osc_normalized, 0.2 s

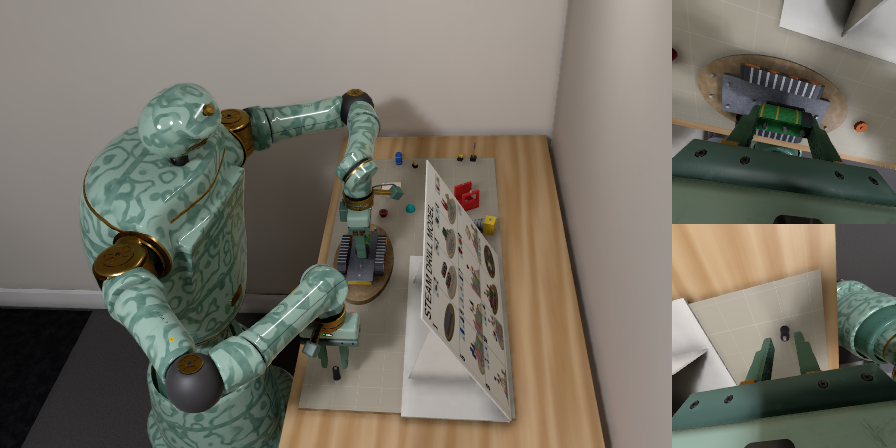R 467 -180 65, 0 -1 -100, -98 -18 0, 29. L 434 150 85, -1 0 -100, 21 -98 0, 61. Base. Camera 835 -980 1152, -29 71 -64, 95 30 -10

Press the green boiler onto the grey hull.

[0.000, 0.000, 0.000, 0.000, 0.000, 0.000, 0.45, -0.020, -0.049, -0.048, -0.001, 0.002, -0.036, 0.07, 0.000, 0.000, 0.000]
